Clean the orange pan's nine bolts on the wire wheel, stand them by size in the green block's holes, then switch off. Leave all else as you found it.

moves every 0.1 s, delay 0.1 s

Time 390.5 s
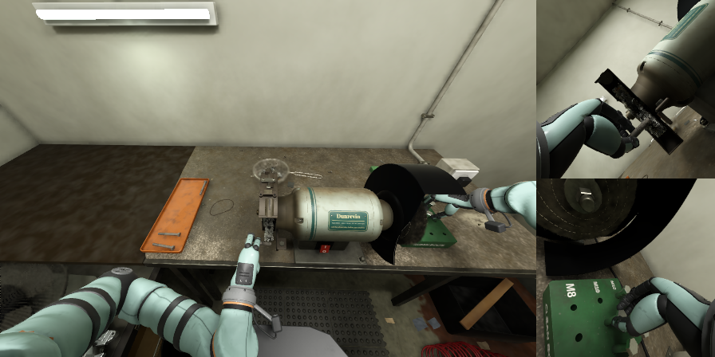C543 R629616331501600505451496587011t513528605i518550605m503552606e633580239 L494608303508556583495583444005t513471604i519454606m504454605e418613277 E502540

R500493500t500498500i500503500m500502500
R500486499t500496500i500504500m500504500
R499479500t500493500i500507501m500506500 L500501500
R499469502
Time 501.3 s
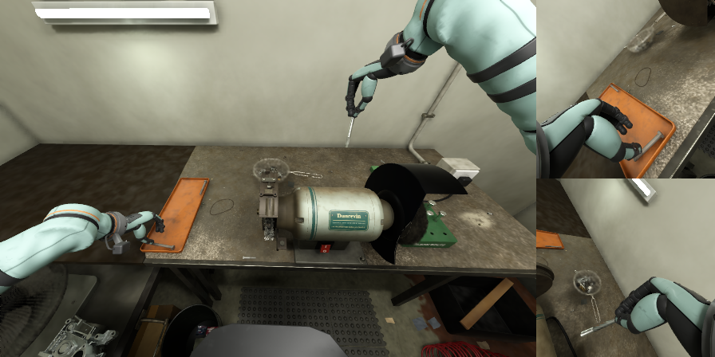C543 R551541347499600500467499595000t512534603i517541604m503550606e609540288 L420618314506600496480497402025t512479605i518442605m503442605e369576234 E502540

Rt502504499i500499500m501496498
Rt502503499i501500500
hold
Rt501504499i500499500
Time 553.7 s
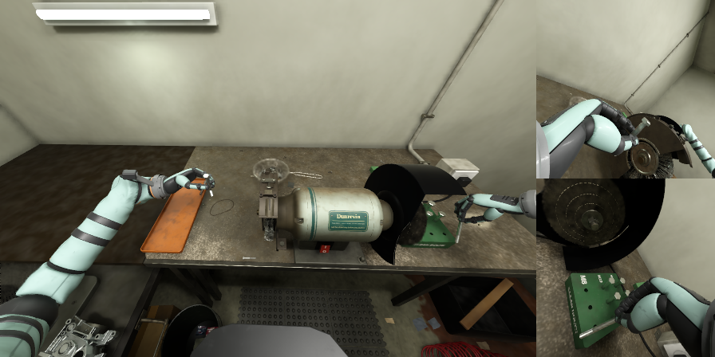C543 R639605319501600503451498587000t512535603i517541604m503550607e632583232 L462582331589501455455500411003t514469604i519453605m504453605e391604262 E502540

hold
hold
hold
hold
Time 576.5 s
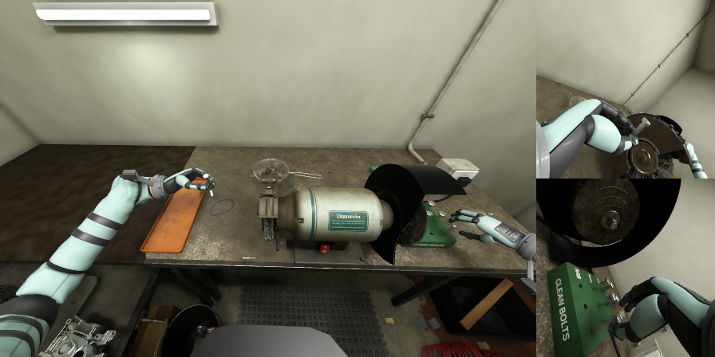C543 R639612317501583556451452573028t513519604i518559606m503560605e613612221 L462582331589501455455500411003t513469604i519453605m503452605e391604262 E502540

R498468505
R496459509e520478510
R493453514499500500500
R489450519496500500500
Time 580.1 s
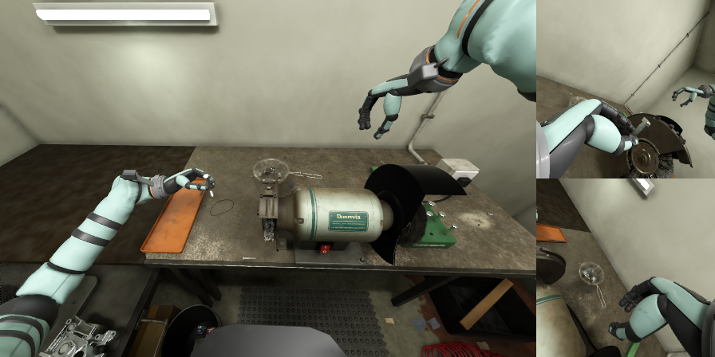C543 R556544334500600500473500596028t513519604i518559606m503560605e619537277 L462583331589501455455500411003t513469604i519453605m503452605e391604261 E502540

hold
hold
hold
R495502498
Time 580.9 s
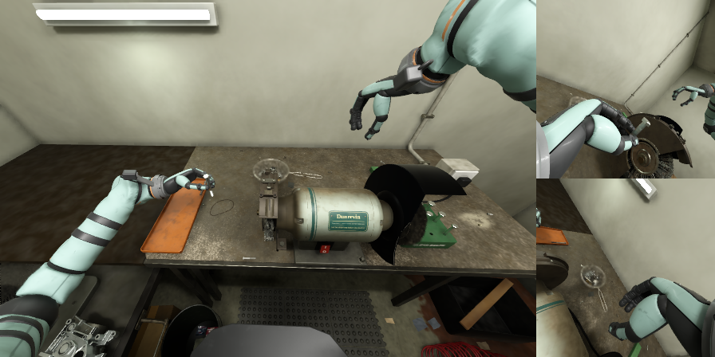C543 R549545334501600500472500596028t513519604i518559606m503560605e615536281 L462583331589501455455500411003t513469604i519453605m503452605e391604262 E502540

R445502499500495500500e461491530
R443502498500495501500e458489527
R442502498500495501500e456490524
R442503498501495501500
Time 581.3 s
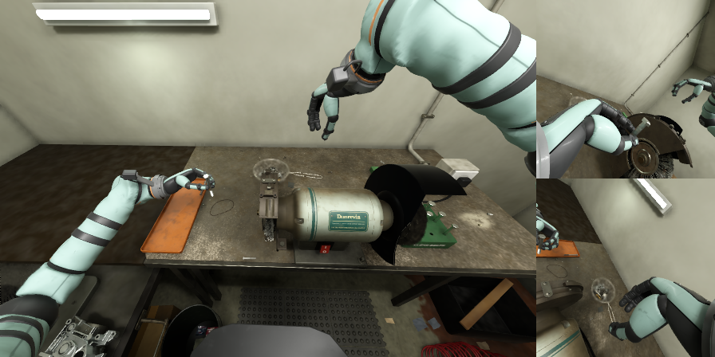C543 R526545334501600500466500594028t513519604i518559606m503560605e600534294 L462583331589501455455499411003t513469604i519453605m503452605e391604261 E502540

R443503498501495501500
R445503498500495501500
R448505498500496501500
R454508497501497500500e457497507
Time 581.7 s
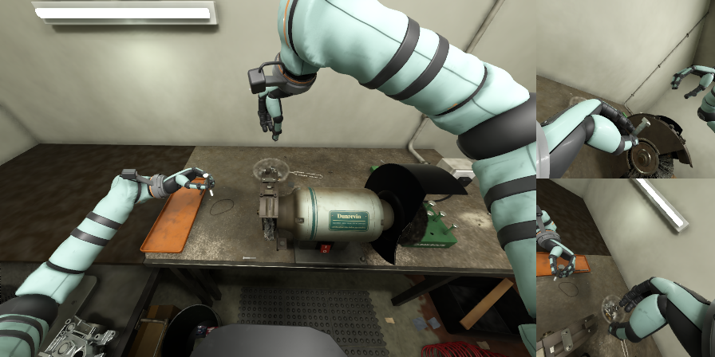C543 R500545333501600500459501591028t513519604i518559606m503560605e579531302 L462582330589501455455500411003t513469604i519453605m503452605e391603261 E502540

R459511496e461501505
R465515495e469500502
R470518494501501501500e474499500
R472519494500502501500e473503500
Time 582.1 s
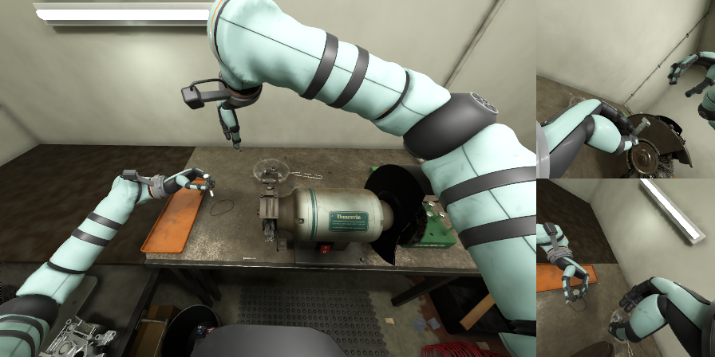C543 R481550332501600500456501590028t513519604i518559606m503560605e562532304 L462583331589501455455500411003t513469604i519453605m503452605e391604261 E502540

R472518494500502501500e473503499
R475516494
R479515495501501501500
R485511496
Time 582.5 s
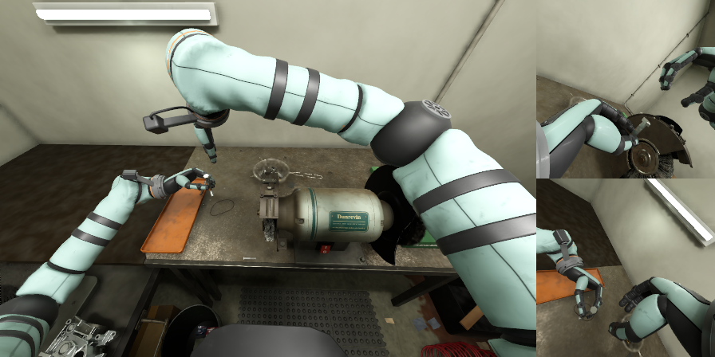C543 R469558330501600500458501591028t513519604i518559606m503560605e551535304 L462583331589501455455500411003t513469604i519453605m503452605e391604261 E502540

R492507497
R497503498
hold
hold
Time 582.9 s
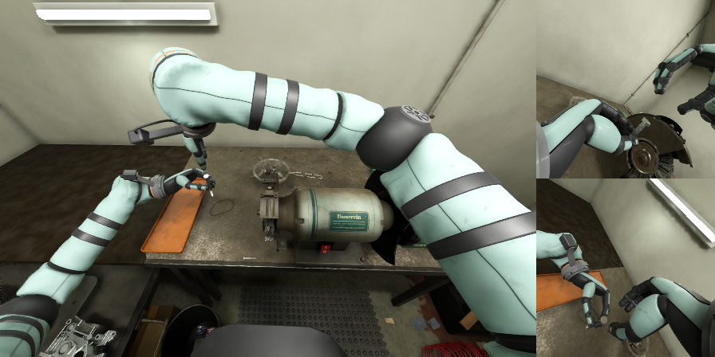C543 R464561329500600500459500591028t513519604i518559606m503560605e547536304 L462583331589501455455500411003t513469604i519453605m503452605e391604261 E502540

R502501499
hold
R502501499500501500500
hold
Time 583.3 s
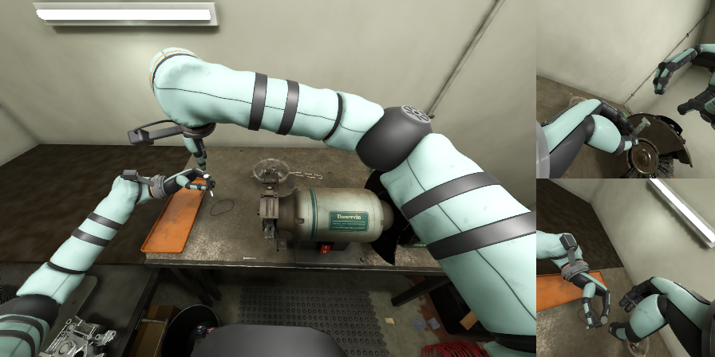C543 R464561329500600501459500591028t513519604i518559606m503560605e547536304 L462583331589501455455500411003t513469604i519453605m503452605e391604262 E502540

R501500499500500500500
hold
hold
hold
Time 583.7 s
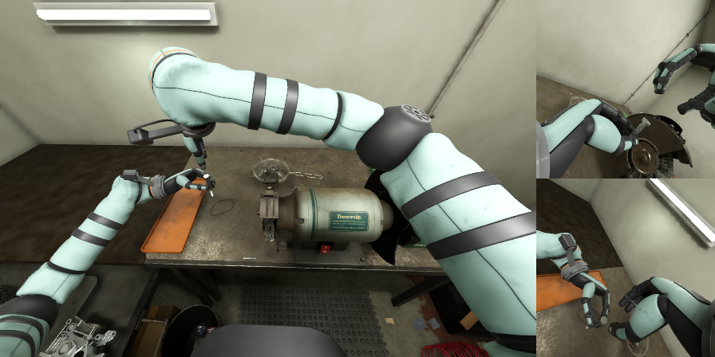C543 R464561329500600500460500592028t513519604i518559606m503560605e547536304 L462583331589501455455500411003t513469604i519453605m503452605e391604262 E502540

hold
hold
hold
hold
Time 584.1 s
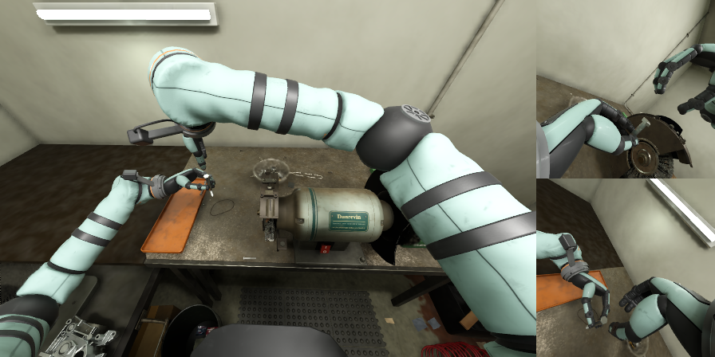C543 R464561329500600500460500592028t513519604i518559606m503560605e547536304 L462583331589501455455500411003t513469604i519453605m503452605e391604262 E502540

hold
hold
hold
hold
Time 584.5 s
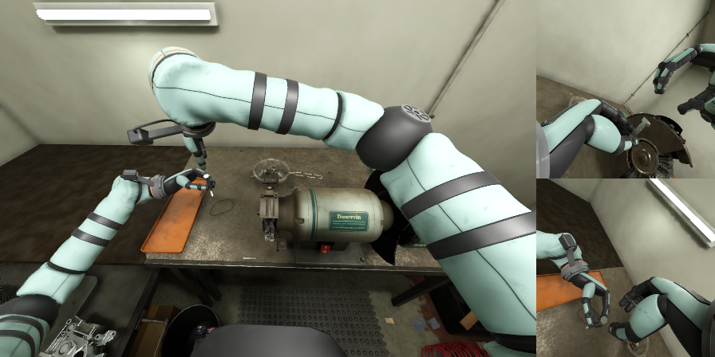C543 R464561329500600500460500592028t513519604i518559606m503560605e547536304 L462583331589501455455500411003t513469604i519453605m503452605e391604262 E502540

hold
hold
hold
hold
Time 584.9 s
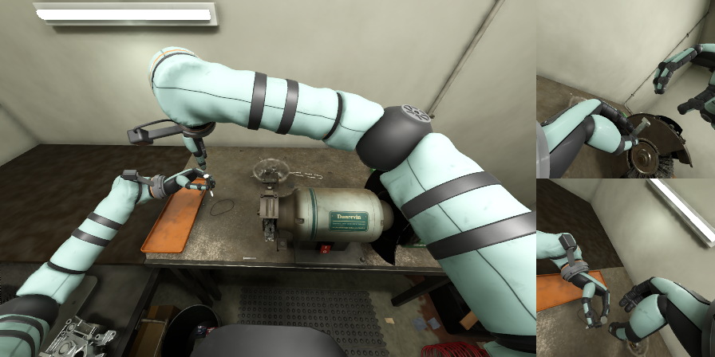C543 R464561329500600500460500592028t513519604i518559606m503560605e547536304 L462583331589501455455500411003t513469604i519453605m503452605e391604262 E502540

hold
hold
hold
hold
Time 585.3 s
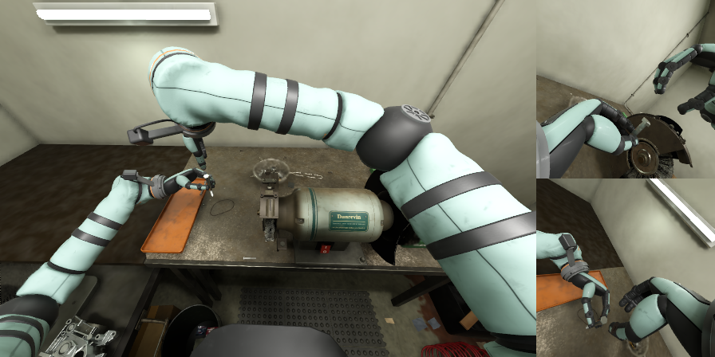C543 R464561329500600500460500592028t513519604i518559606m503560605e547536304 L462583331589501455455500411003t513469604i519453605m503452605e391604262 E502540

Lt501487495i498509496m500503499
hold
hold
hold
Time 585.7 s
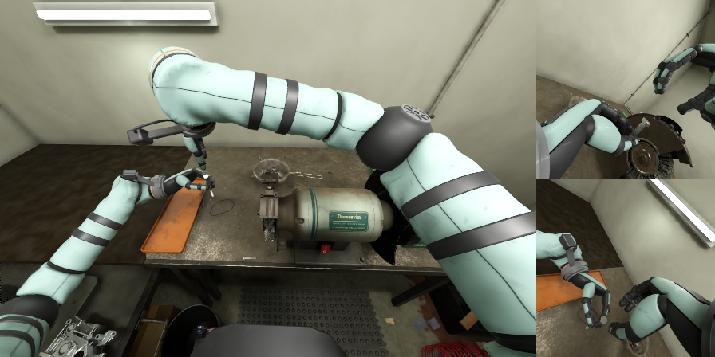C543 R464561329500600500460500592028t513519604i518559606m503560605e547536304 L462583331589501455455500411003t513468604i517453605m503452605e391604262 E502540

R501504499500501501500
R501509499501502501500
R501514499502504502500
R501518499503505503500
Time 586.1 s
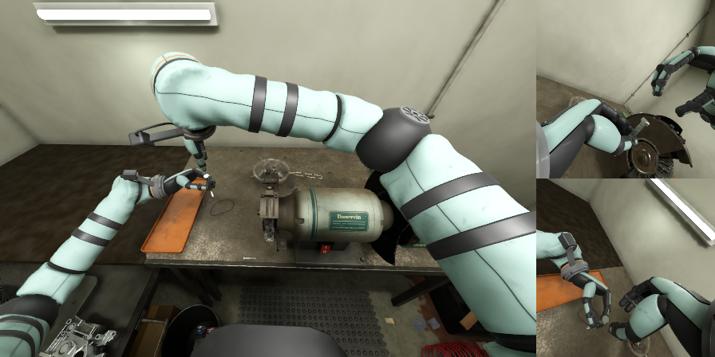C543 R464563329500600501461499592028t513519604i518559606m503560605e547537304 L462583331589501455455500411003t513468604i517453605m503452605e391604262 E502540

R501519499503504503500
R501517499502503502500
R501513500
R500510499
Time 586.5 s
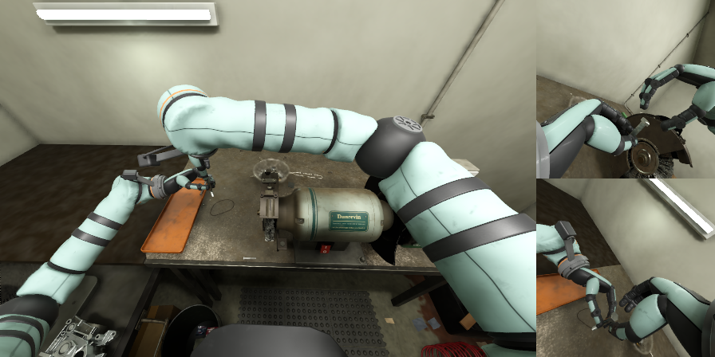C543 R463570330496600505467494594028t513519604i518559606m503560605e548541305 L462583331589501455455500411003t513468604i517453605m503452605e391604262 E502540

R501507499
R501504499
R501502499500500501500
hold
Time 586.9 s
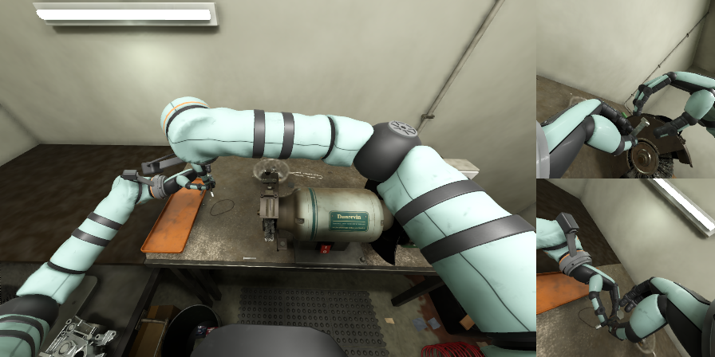C543 R463573330496600505467494594028t513519604i518559606m503560605e548542305 L462583331589501455455500411003t513468604i517453605m503452605e391604262 E502540

hold
hold
hold
hold
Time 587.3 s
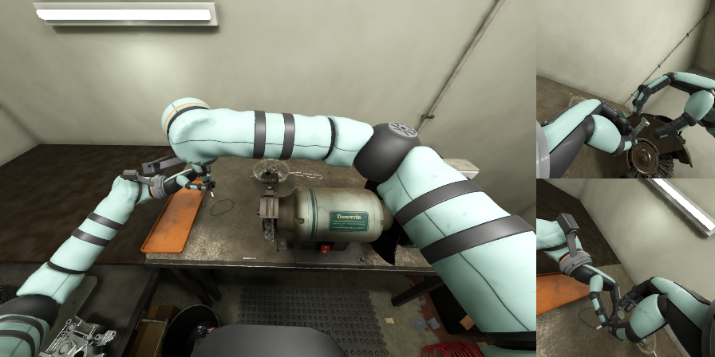C543 R463573330495600505467494594028t513519604i518559606m503560605e548543305 L462583331589501455455500411003t513468604i517453605m503452605e391604262 E502540

hold
Rt500505500i500494500m500495500
hold
Ri500494500m500495500
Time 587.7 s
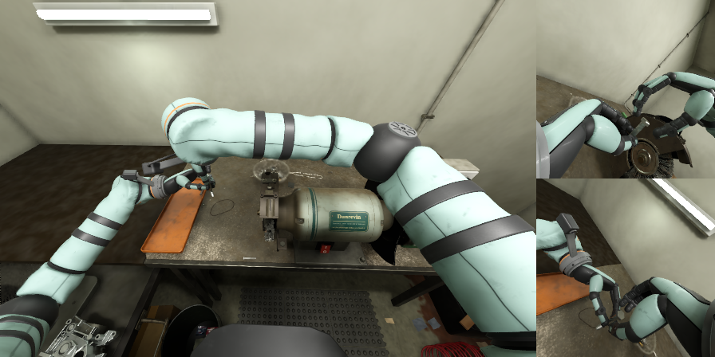C543 R463573330495600505467494594027t513520604i518559606m503559605e548543305 L462583331589501455455500411003t513468604i517453605m503452605e391604262 E502540

Rt500504500i500494500m500494500
Rt500503500i500494500m500494500
Rt500503500i500494500m500494500
Rt500504500i500493499m500494499
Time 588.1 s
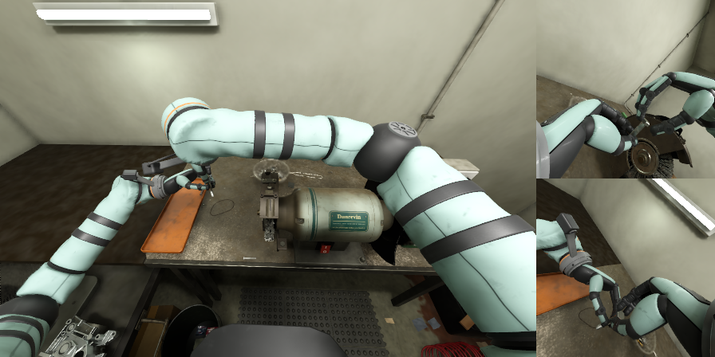C543 R463573330495600505467494594014t513525604i518551606m503552606e548543305 L462583331589501455455500411003t513468604i517453605m503452605e391604262 E502540

Rt500504500i500493499m500494499
Rt500501499i500497499m500499499
Rt500506498i500496498m500498499
Rt501512496i499494497m501497498
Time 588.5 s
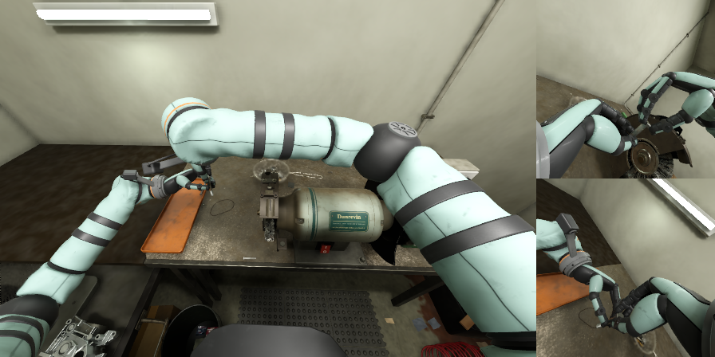C543 R463573330495600505467494594008t513526605i518546606m503548606e548543305 L462583331589501455455500411003t513468604i517453605m503452605e391604261 E502540

Rt501514496i499492497m501495498
hold
Rm500494497
hold
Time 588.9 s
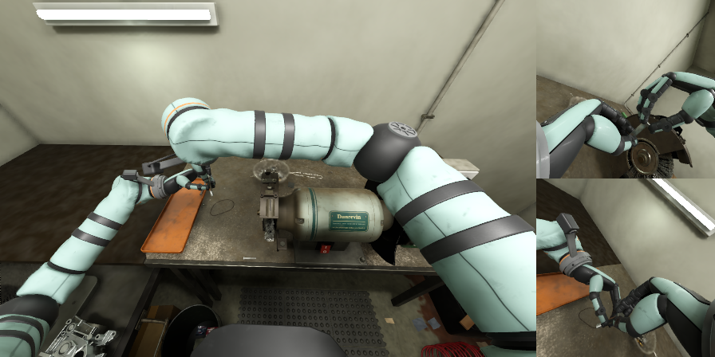C543 R463573330495600505467494594006t513528604i517545605m504548606e548543305 L462583331589501455455500411003t513468604i517453605m503452605e391604262 E502540

Rt501508498i500495498m500495498
hold
hold
Ri499496498
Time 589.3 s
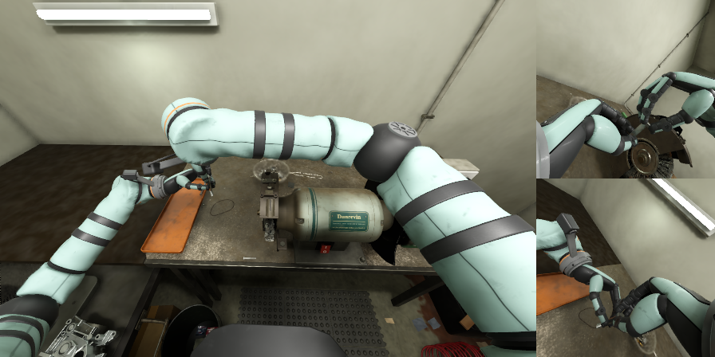C543 R463573330495600505467494594006t513528604i518545605m503548605e548543305 L462583331589501455455500411003t513468604i517453605m503452605e391604262 E502540

hold
hold
hold
hold
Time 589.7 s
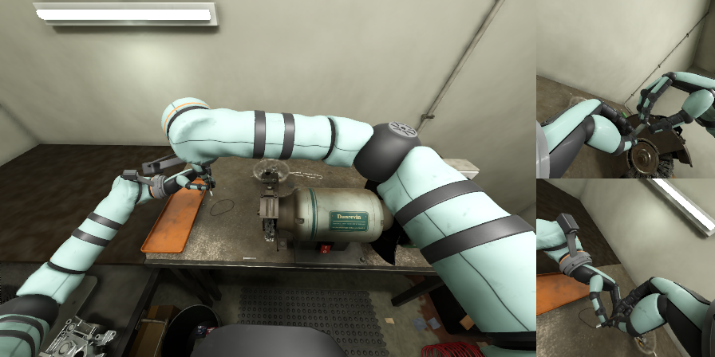C543 R463573330495600505467494594006t513528604i517545605m503548606e548543305 L462583331589501455455500411003t513468604i517453605m503452605e391604262 E502540

hold
hold
hold
hold
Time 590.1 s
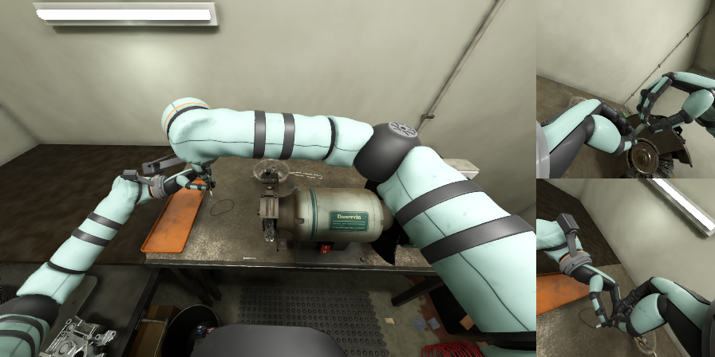C543 R463573330495600505467494594006t513528604i517545605m503548606e548543305 L462583331589501455455500411003t513468604i517453605m503452605e391604262 E502540

hold
Lt501488496i500509497m500504498
hold
hold
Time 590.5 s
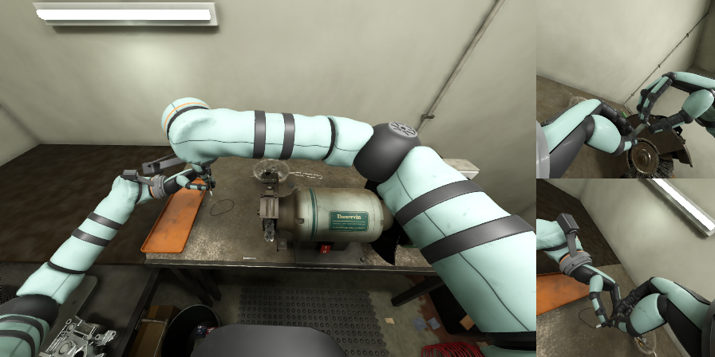C543 R463573330495600505467494594006t513528604i517545605m503548606e548543305 L462583331589501455455500411003t513468604i517453605m503452605e391604262 E502540

hold
hold
hold
hold
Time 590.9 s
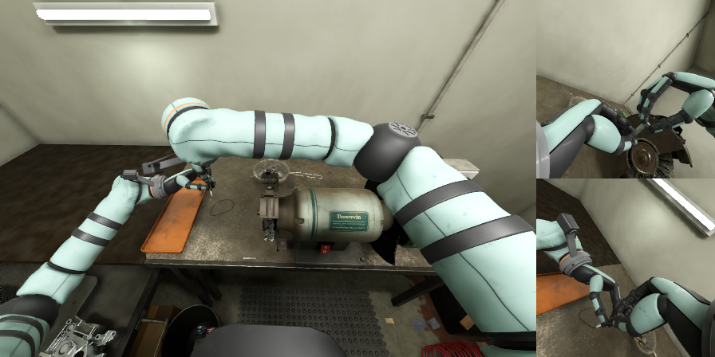C543 R463573330495600505467494594006t513528604i517545605m503548606e548543305 L462583331589501455455500411003t513468604i517453605m503452605e391604262 E502540

hold
hold
hold
hold
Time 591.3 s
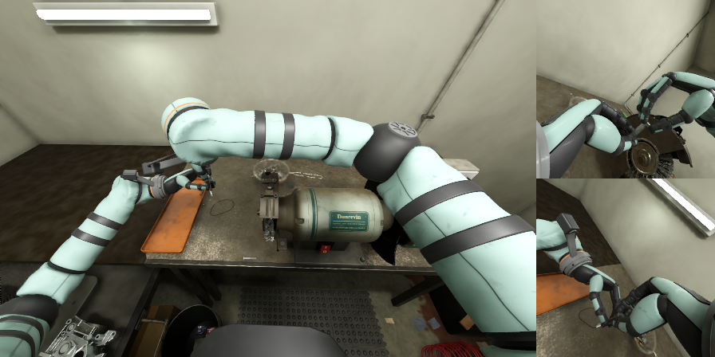C543 R463573330495600505467494594006t513528604i517545605m503548606e548543305 L462583331589501455455500411003t513468604i517453605m503452605e391604262 E502540

hold
hold
hold
Rt500509497i500496499
